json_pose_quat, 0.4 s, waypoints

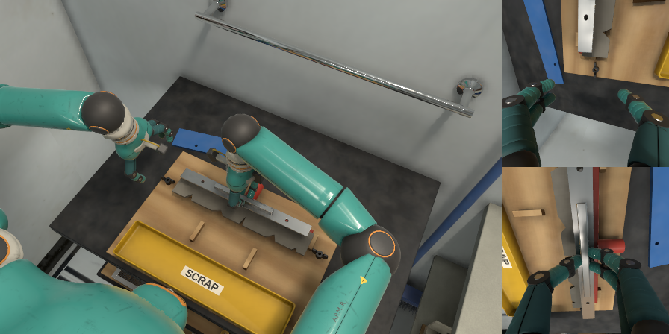R 468 10 86, 0 0 -100, 100 2 0, 6, tips 0 -12 145, 12 11 146, -12 11 146. L 439 229 134, 30 0 -95, -95 -1 -30, 94, tips 0 58 146, 12 -53 146, -12 -54 146. Base. Camera 81 -226 916, 47 26 -84, 48 -87 0
{"right": {"position": [0.468, 0.010, 0.086], "rotation": [0.000, 0.700, 0.714, -0.002], "gripper": 0.006, "thumb": [0.000, -0.012, 0.145], "index": [0.012, 0.011, 0.146], "middle": [-0.012, 0.011, 0.146]}, "left": {"position": [0.439, 0.229, 0.134], "rotation": [0.106, -0.703, 0.695, -0.107], "gripper": 0.094, "thumb": [0.000, 0.058, 0.146], "index": [0.012, -0.053, 0.146], "middle": [-0.012, -0.054, 0.146]}, "base": [0.000, 0.000, 0.000]}

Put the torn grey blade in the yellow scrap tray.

{"right": {"position": [0.488, -0.028, 0.113], "rotation": [0.019, 0.700, 0.713, 0.017], "gripper": 0.000, "thumb": [0.000, 0.008, 0.134], "index": [0.012, -0.006, 0.139], "middle": [-0.012, -0.004, 0.139]}, "left": {"position": [0.445, 0.133, 0.126], "rotation": [0.076, -0.705, 0.694, -0.125], "gripper": 0.071, "thumb": [0.000, 0.046, 0.145], "index": [0.012, -0.039, 0.141], "middle": [-0.012, -0.041, 0.143]}}
